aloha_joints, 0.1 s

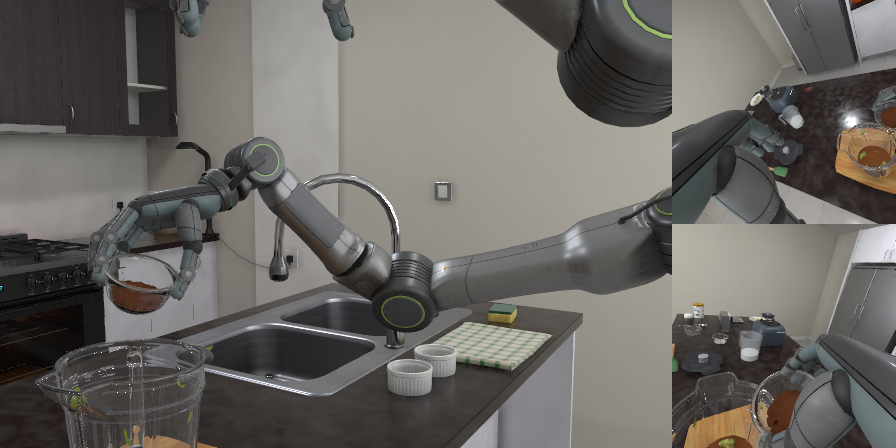R joints 57 44 77 59 -77 17, 839 -369 303, 24 45 -86, 96 3 28, 80, tips 18 11 148, 25 111 150, 4 107 149, -15 105 145, -33 107 130. L joints 117 1 42 11 -116 31, 704 -93 584, 0 0 -100, -100 0 0, 114, tips 18 13 147, 25 -124 148, 5 -124 149, -15 -125 145, -33 -123 122. Torso joints 732. Camera 775 503 466, -22 -97 -11, -98 22 0
[2.040, 0.023, 0.729, 0.194, -2.032, 0.549, 1.00, 0.018, 0.013, 0.147, 0.025, -0.124, 0.148, 0.005, -0.124, 0.149, -0.015, -0.125, 0.145, -0.033, -0.123, 0.122, 0.990, 0.764, 1.346, 1.036, -1.350, 0.303, 0.70, 0.018, 0.011, 0.148, 0.025, 0.111, 0.150, 0.004, 0.107, 0.149, -0.015, 0.105, 0.145, -0.033, 0.107, 0.130, 0.732]

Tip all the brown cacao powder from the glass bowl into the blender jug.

[2.040, 0.023, 0.730, 0.195, -2.033, 0.550, 1.00, 0.018, 0.013, 0.147, 0.025, -0.124, 0.148, 0.005, -0.124, 0.149, -0.015, -0.125, 0.145, -0.033, -0.123, 0.122, 1.065, 0.691, 1.256, 0.993, -1.353, 0.053, 0.57, 0.019, 0.029, 0.147, 0.024, 0.105, 0.151, 0.005, 0.095, 0.148, -0.015, 0.105, 0.145, -0.033, 0.107, 0.130, 0.732]
